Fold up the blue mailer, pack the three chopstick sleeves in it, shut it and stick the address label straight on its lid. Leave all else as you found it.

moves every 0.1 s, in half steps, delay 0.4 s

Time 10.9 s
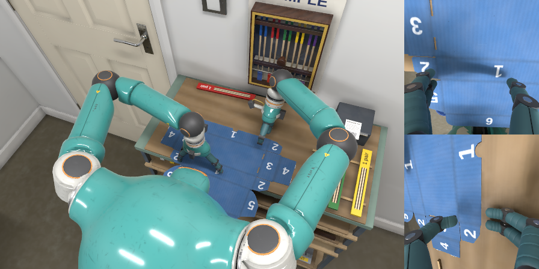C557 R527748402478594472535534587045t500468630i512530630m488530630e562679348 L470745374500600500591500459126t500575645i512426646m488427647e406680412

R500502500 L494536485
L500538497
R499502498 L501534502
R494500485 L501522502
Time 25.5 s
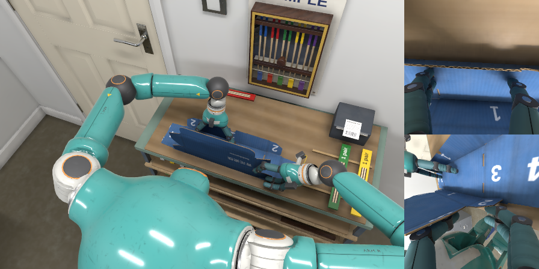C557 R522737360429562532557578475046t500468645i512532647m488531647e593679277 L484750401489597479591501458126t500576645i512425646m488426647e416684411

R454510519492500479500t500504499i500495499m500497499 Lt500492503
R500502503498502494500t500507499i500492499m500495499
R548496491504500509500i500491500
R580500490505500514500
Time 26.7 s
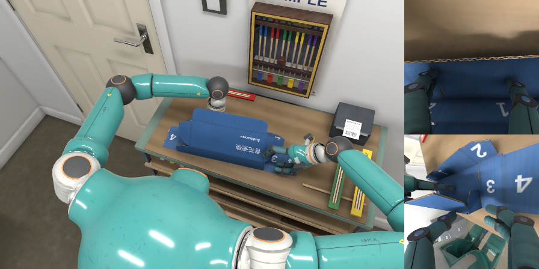C557 R533737374435571528565571472052t500463646i512533646m488531646e593680288 L484750402489597479592502460126t500575646i512431648m488426647e416684411

R473502507500504507500t500513499 Li500508503
R465498479504504512500t500510500 Li500508503
R463492467506504515500 Li500507503
R460490473t500501500 Lt500494503i500507502
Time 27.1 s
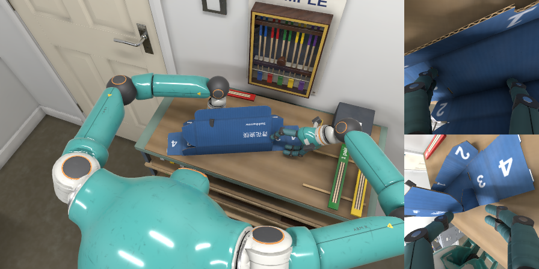C557 R541738390434569529564572473055t500460646i512532646m488532647e590687301 L484750401488597478592502460126t500575645i512429648m488426647e416684411

R451494484498500501500t500498500
R449498498493500488500t500497501 Lt500494502i500506501
R451502511488500477500t500496501
R458504524487500472500t500495501 Lt500495502i500505502
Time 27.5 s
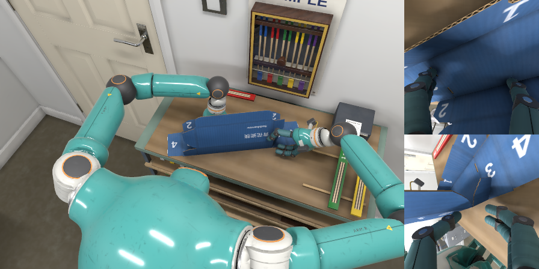C557 R534737388428562532557579475041t500474645i512532646m488532647e591688297 L484750401489597479592502461126t500574645i512428648m488426647e416684411

R469506525489500476500t500495500 Lt500495502i500505502
R509502498496500491500t500495500
R551496467502500506500t500496500 Li500504502
R578496454502500509500t500497500e518482424
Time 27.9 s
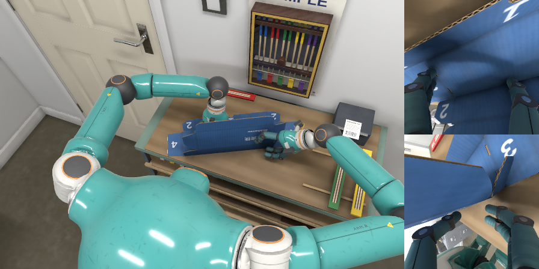C557 R523736386434569530563573472043t500472645i512532646m488532647e591685301 L484750401489597479592501461126t500575646i512428647m488426647e416684411

R584502455498500504500 Lt500496502i500503502
R577508453490500490500t500499500 Li500503501
R567514443482498479500t500501500
R563514441480498473500 Lt500497501
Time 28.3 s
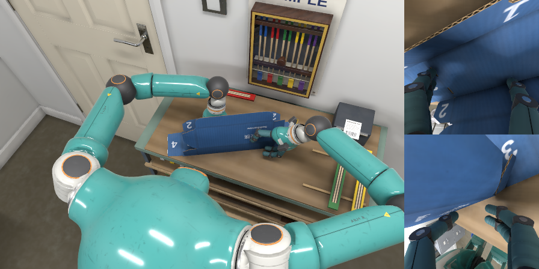C557 R523736387440575527569566469048t500467645i512532646m488532647e591682302 L484750401489597479592502461126t500575646i512428647m488426647e416684411

R558514444478500474500 Li500502501
R537508465485500484500t500501500 Lt500497501
R513504490 Li500501501
Lt500498501i500501500
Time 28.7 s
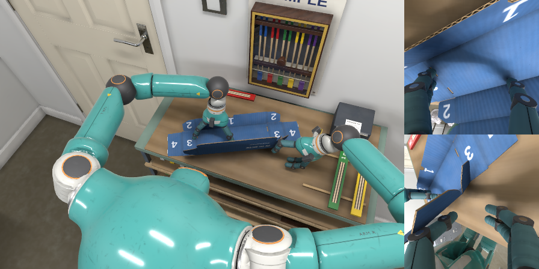C557 R542737374444580522572560466049t500466645i512532646m488532647e593676290 L484750401489597479592501460126t500574646i512428647m488426647e416684411

R500502503
Li500501500
Lt500498500
hold
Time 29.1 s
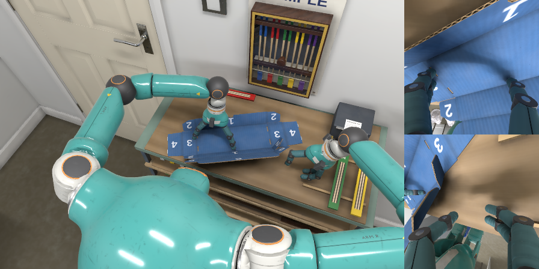C557 R550739366455588514579547461048t500467645i512532646m488532647e593671286 L484750401489597479592501460126t500574646i512428647m488426647e416684411

hold
R511498494507500510500 L494516499t500498501i500500501
R520494487513498518500 L494510499
R525492484515498521500 L496502498
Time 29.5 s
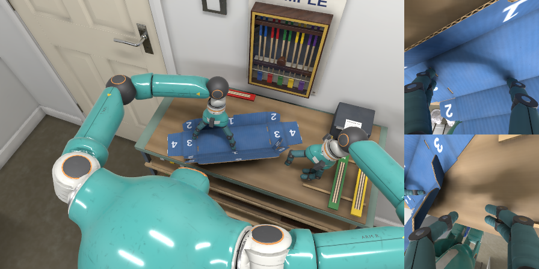C557 R550739366455588514579547461048t500467645i512532646m488532647e593671287 L484750401489597479592501460126t500575645i512427647m488426647e416684411

R522492483517500522500 L496498498501506502500
R522494483517500522500 L498498501500512500500t500497501i500499499
R521496485514500519500 L500500503500520500500t500498501
R513498490508498511500 L501502502498524501500t500501500
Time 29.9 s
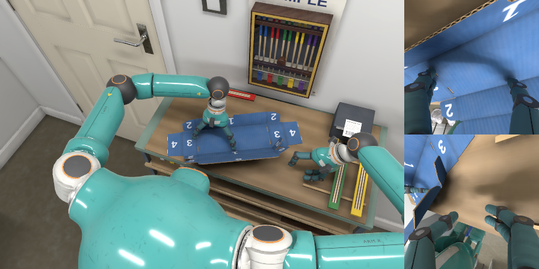C557 R553738364447583519575556465048t500467645i512532646m488532647e593671282 L484750401488597479591502459126t500575645i512427648m488426647e416684411

L500502500498526501500
R500502500500500503500 L495502496500524500500
L490502493500524500500
L488502491500524500500t500501500
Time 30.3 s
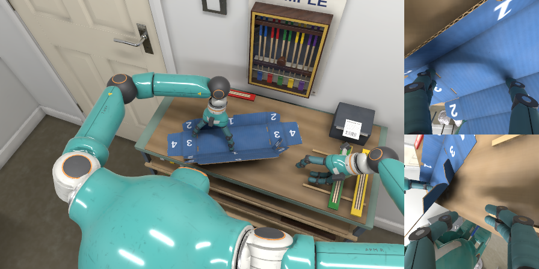C557 R557736361436571528566570472048t500467645i512532646m488532647e592670274 L483749402486597480587502450126t500573646i512427647m488426647e417683411

R494504499 L490504490500524500500
R474504492 L490504493500524500500
R452506483 L490502493500524500500
R442506476 L487502492500524500500t500499500
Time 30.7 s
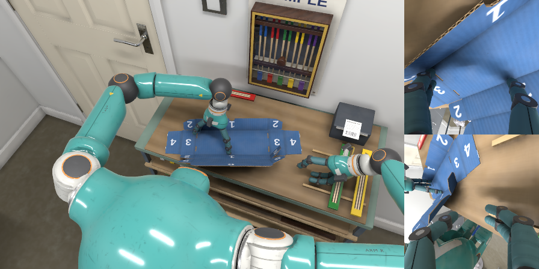C557 R557736361435570528565571473048t500467645i512532646m488532647e592670274 L482749401482597483576502435126t500575646i512427647m488426647e418683411

R441506474 L487502492500524500500
R441506477 L488502494500524503500
R446506481 L490502493500522503500
R466504488 L494502495500514500500
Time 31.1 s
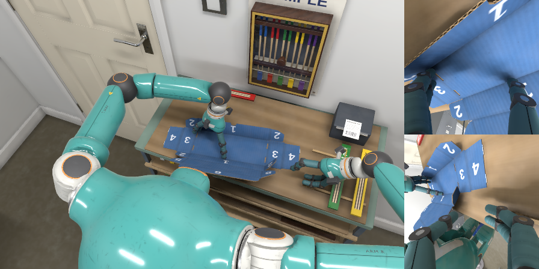C557 R550737358435570528565571473048t500467645i512532646m488532647e592669273 L480749399480597487563502422126t500576646i512427647m488426647e417682411

L497502500
R499502498
hold
L500502500
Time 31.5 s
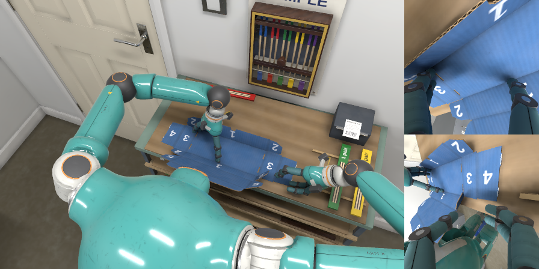C557 R538738354435570528565571472048t500467645i512532646m488532647e592667270 L477749398477597490549503413126t500575646i512427647m488426647e417682411

Li500499500
hold
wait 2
Li500499499
L500504500
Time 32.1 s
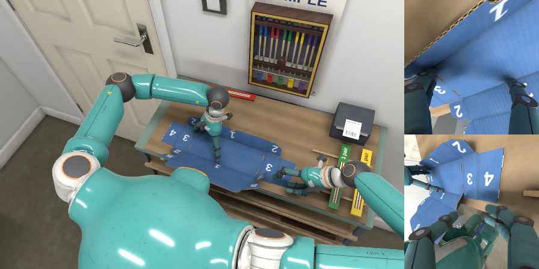C557 R538738353435570528565571472048t500467645i512532646m488532647e592667270 L477749398478597491548503412126t500575646i512427647m488426647e416682411

hold
hold
Li500498500
Lt500501500
hold
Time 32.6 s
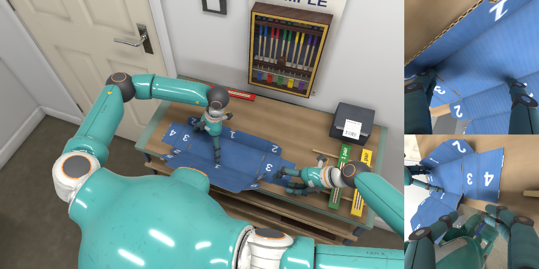C557 R538738353435570528565571472048t500467645i512532646m488532647e592667270 L477749398478597491548503412126t500575646i512426647m488426647e416682411

Lt500501499
Li500498499
L500502500500498500500
L504496502500488500500
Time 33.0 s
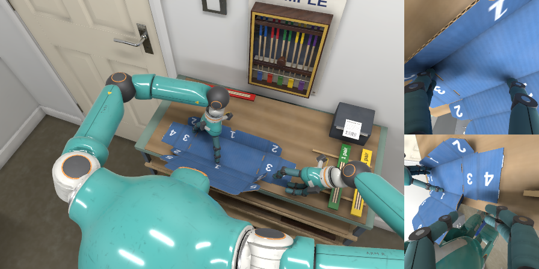C557 R538738353435570528565571472048t500467645i512532646m488532647e592667270 L477749398478597491548503412126t500575646i512426647m488426647e416682411

L509490506500478500500i500499499
L512492506500470500500i500501500
L515498506500464500500t500499501
L516500508500462500500
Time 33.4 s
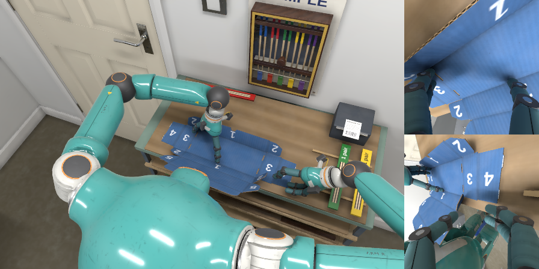C557 R538738353435570528565571472048t500467645i512532646m488532647e592667270 L477749398478597490550503413126t500576645i512425647m488426647e416682411

L515500506500464500500
L515500506500464500500
L515502506500464500500
L514508505500468500500
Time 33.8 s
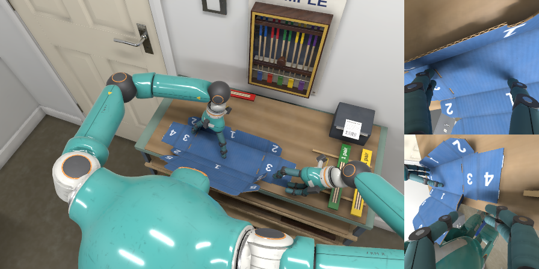C557 R538738353435570528565571472048t500467645i512532646m488532647e592667270 L480748399481597485569503428126t500575645i512426646m488426647e417682411

L510514503500476500500
L504522502500488500500
L501526502
L500526503501498502500
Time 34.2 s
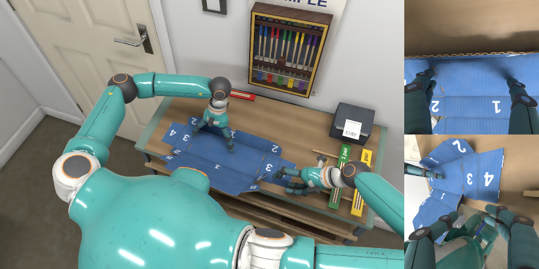C557 R538738353435570528565571472048t500467645i512532646m488532647e592667270 L483748401485597480586503449126t500575646i512426646m488426647e417683411

Lt500499500
Li500502501
R501500502 L497524502
Li500503502
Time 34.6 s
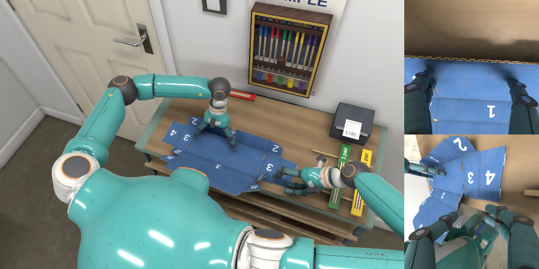C557 R537738353435570528565571472048t500467645i512532646m488532647e592667270 L485750401488597479590501456126t500576645i512425646m488426647e417684410

Li500504502
hold
Lt500499501i500505502
R494500505
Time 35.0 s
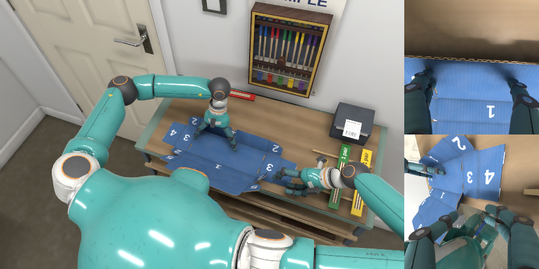C557 R537738353435570528565571472048t500467645i512532646m488532647e592667270 L485750401489597479590501456126t500576645i512424646m488426647e417684410

R467502509505504506500 Lt500498501i500505502
R444506515507508512500 Li500505502
R440506520506508511500e504520519 Lt500498501i500506502
R446500525503504508500
R461488534504502509500
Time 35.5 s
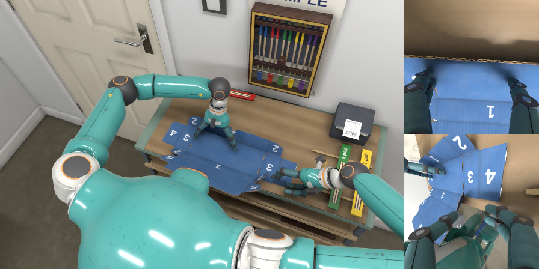C557 R536738353434570528564572472048t500467645i512532646m488532647e592667270 L485750401488597479590501456126t500576645i512424646m488426647e417684411

R474482542504502509500
R477480542502500503500 Lt500497502i500507503
R470486540496500495500
R465492533490500483500 Lt500496502
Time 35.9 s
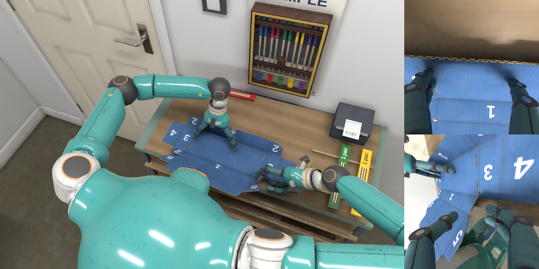C557 R523738357430564534557577473048t500467645i512532646m488532647e593672274 L485750401488597479590501456126t500576645i512425646m488426647e417684411

R462500526488500474500 Lt500496501
R462508519488500474500 Li500508503
R473510510491502482500e493492555
R519498498498502497500
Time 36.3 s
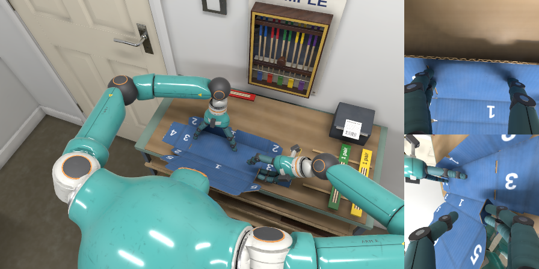C557 R518735365430562534556578473048t500467645i512532646m488532647e593676282 L485750401488597479590501456126t500576646i512425646m488426647e417684411

R563486488503500508500 Li500509503
R586494486506500511500 Lt500495502
R587508500506500511500
R579516533 Lt500494502i500510504
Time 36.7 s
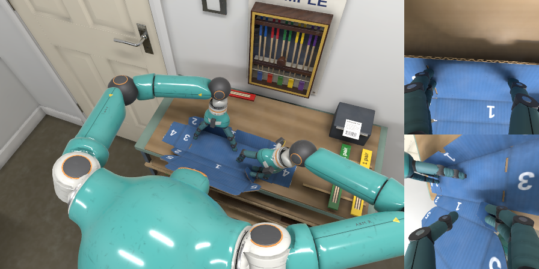C557 R510736368442576528569565467048t500467645i512532646m488532647e592674297 L485750401488597479590501456126t500576645i512424646m488426647e417684411

R570520565
R564522580
R559520583 Lt500494502i500511504
R544514587
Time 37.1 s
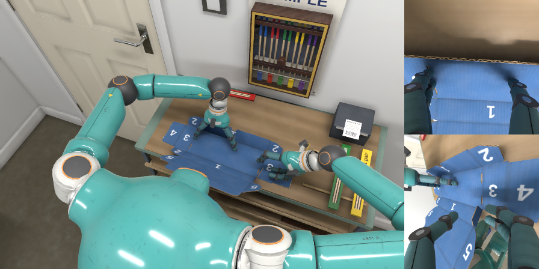C557 R528736367437571531564571469048t500467645i512532646m488532647e593671284 L485750401488597479590501456126t500576645i512424646m488426647e417684411

R522508581500500500500 Lt500493503
R491500549502500503500e491512539 Li500512504
R468492511504502509500e498500504
R465486479508502514500
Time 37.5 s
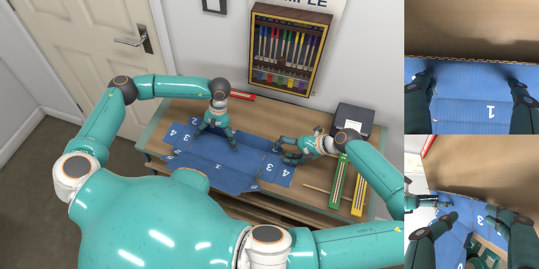C557 R541739384436570531563571469048t500467645i512532646m488532647e593679293 L485750401488597479590501456126t500576645i512424646m488426647e417684411

R467484465508500517500 Lt500492503i500512504
R457488472 Li500513504
R449490488500500500500
R447494502493500488500
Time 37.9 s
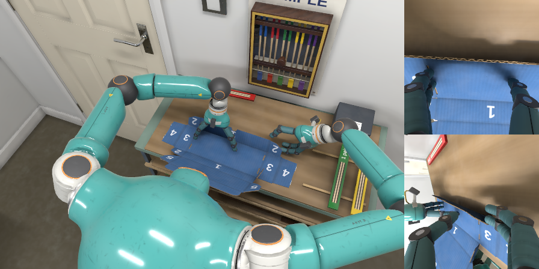C557 R538738391433566533560575471048t500467645i512532646m488532647e591682301 L485750401488597479590502456126t500576645i512425646m488426647e417684411

R452500513489500478500m500499499 Lt500491504i500514505
R456506525487500475500
R472506526488500477500
R512500496497500492500m500501500 Li500515505
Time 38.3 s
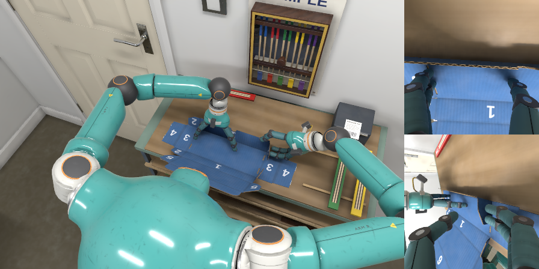C557 R528735386430563534557577473048t500467645i512532646m488532647e592682296 L485750401488597479590501456126t500576645i512424646m488426647e417684410

R553494463503502508500i500498501 Lt500491503
R577498450
R583502454498498501500i500499500 Lt500490503i500515505
R575510450487498490500e507470452 Li500516505
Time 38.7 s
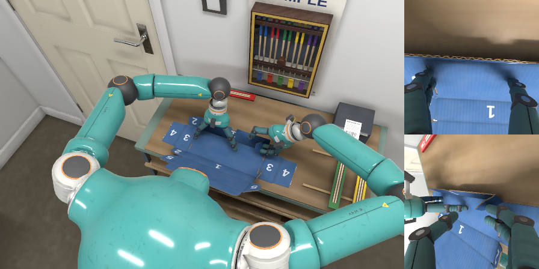C557 R521736390442576528569565467048t500467645i512533646m488531646e589676308 L485750401489597479590501456126t500576645i512424646m488426647e417684411

R565514440480498480500
R561514435478498474500i500501500
R556514441479498475500 Li500517506
R533510468486500485500 Lt500489504
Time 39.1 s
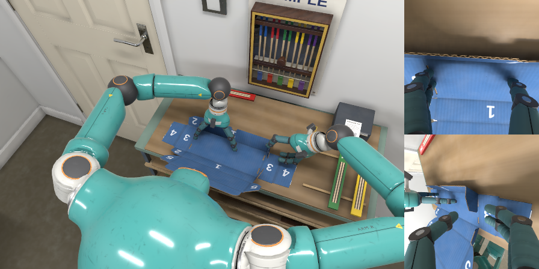C557 R535735380439574529566567467048t500467645i512531647m488532646e592674294 L485750401489597479590501456126t500576645i512424646m488426647e417684411

R511506492 Li500518506
hold
hold
hold
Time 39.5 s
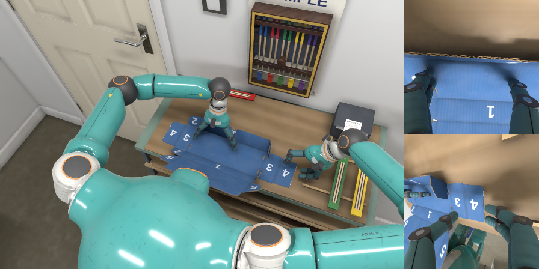C557 R548739366453586517577550460048t500467645i512531646m488532646e593667287 L485750401488597479590501456126t500576645i512425646m488426647e417684411

Li500519505
Lt500488504
R501500504
R502500506
Lt500488505i500520506
hold
Lt500487505
Rt500501500i500499500
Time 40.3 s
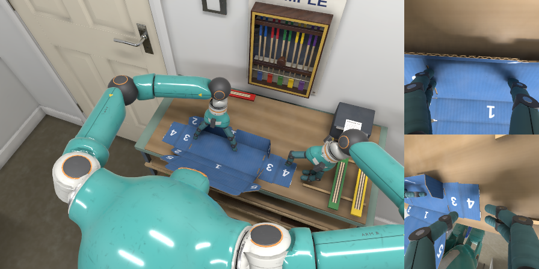C557 R550739365455588515578547458048t500467645i512532647m488532646e593667286 L485750401488597479590501456126t500576645i512425646m488426647e417684411

R496514505501500502500t500505500i500495500m500496500
R493532510504500505500 Lt500487504i500521506
R493540510502500506500t500505500i500495500m500496500
R498534507t500505500i500495500m500496500
R495522506t500505500i500495500m500496500 Lt500486504
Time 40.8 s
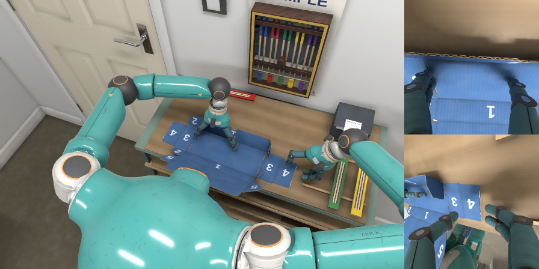C557 R550739365455588515578547458048t500467645i512532647m488532646e593667286 L485750401488597479590501456126t500576645i512425646m488426647e417684411

R488510507m500496500 Li500522506
R483504510t500501500i500500501m500500501
R481502512t500505499i500497500m500497500
R487496510504500505500t500507498i500495499m500496499
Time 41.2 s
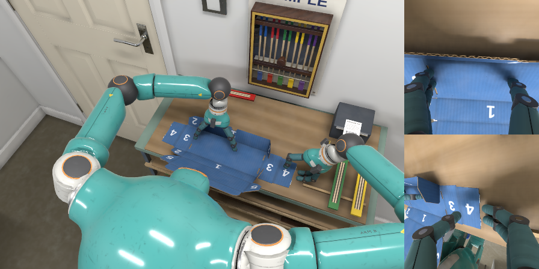C557 R548746367452586516576550459037t500473645i512526646m488527646e593671288 L485750401488597479590501456126t500576645i512425646m488426647e417684411

R493490508508500514500t500505499i500494499
R495484506509500518500t500497501i500497500m500496500
R495478506508500517500i500495500
R492476506506500515500i500494499m500494499 Lt500487505i500518506
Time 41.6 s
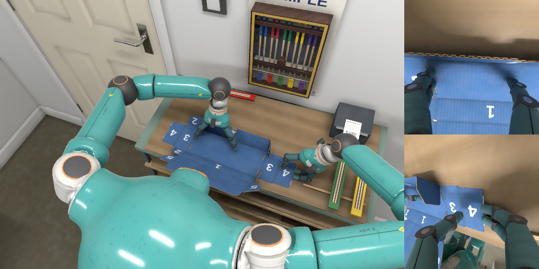C557 R546746368453587516576549459031t500477645i512525647m488525647e593672290 L485750401489597479590501456126t500575645i512428647m488426647e417684411

R490478507506500515500i500492498m500492498
R487480510509500518500i500491498m500491498
R483482510511502522500i500491499m500491499 Li500518505
R480488513512502526500i500491499m500492499 Li500517505
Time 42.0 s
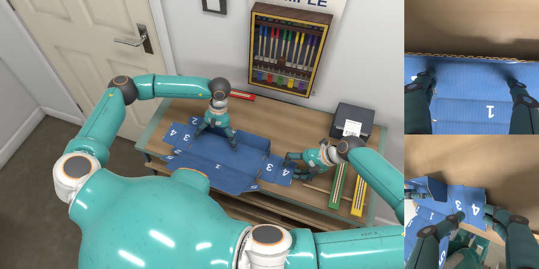C557 R546743368445581521571558461032t500478645i512528648m488528648e593672287 L485750401489597479590501456126t500575645i512428647m488426647e417685411

R480496513514500529500i500494500
R481502512514500529500i500499501 Li500516504
R484506512513502528500i500504502m500504502e499528498
R488508511509502518500i500505501m500507503 Lt500488504
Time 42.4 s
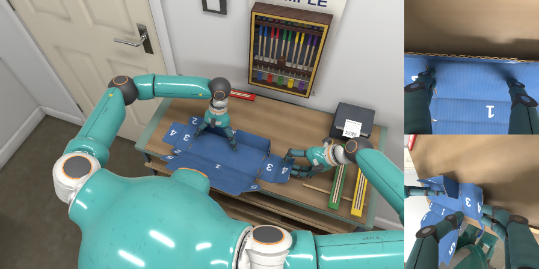C557 R545738368437573526564568464028t500477646i512522646m488522646e593671284 L485750401489597479590501456126t500575646i512427648m488426647e417684411

Ri500505501m500510503 Li500515504
Rm500513504
R500504503501500502500m500515504 Li500514504
Rm500517504
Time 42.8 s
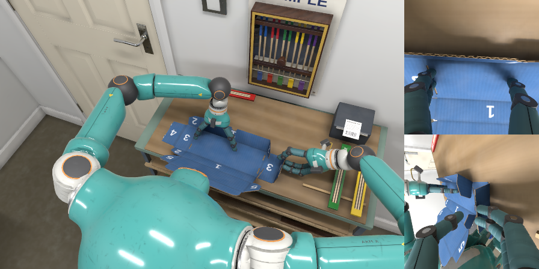C557 R540736370424556532548582471021t500477646i512518646m488512644e593677282 L485750401489597479590501456126t500575646i512428647m488426647e417684411

Rm500518505 Lt500489504
Rm500520505 Li500513504
Rm500521505
Rm500523505 Lt500489503
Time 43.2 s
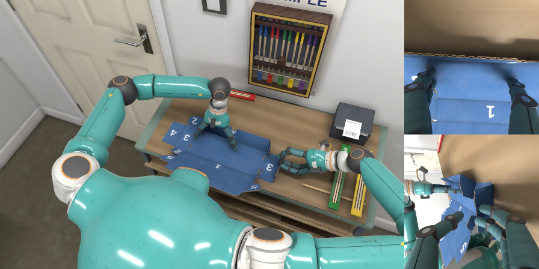C557 R540736371422553534545585472024t500477646i512522647m488513644e593678282 L485750401489597479590501456126t500575646i512428647m488426647e417684410

Rm500525505 Li500512504
Rm500526505 Lt500490503
Rm500527505
Rm500529505 Li500512504
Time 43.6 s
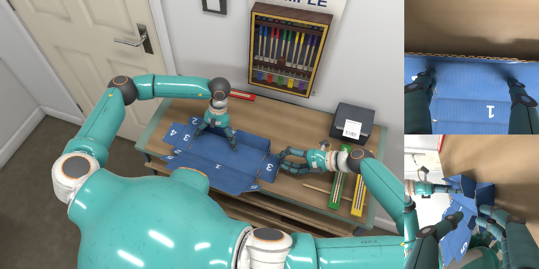C557 R540736371422552534545585472024t500477646i512522647m488514644e593678282 L485750401489597479590501456126t500575646i512428647m488426647e417684410

R501510502499498498500m500530505 Li500511504
R501510502499490498500m500531505
R498506504498484501500m500512502
R499498506500480500500m500487498 Li500511503
R498498504500480500500m500481498
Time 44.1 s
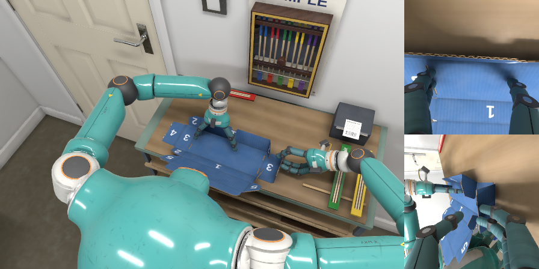C557 R540736371422552534545585472025t500477646i512522647m488516644e593678282 L485750401489597479590501456126t500575645i512427647m488426647e417684410

R498498504500480500500m500485498 Lt500490504i500510503
R498500504500482500500
R500500503500490500500
hold
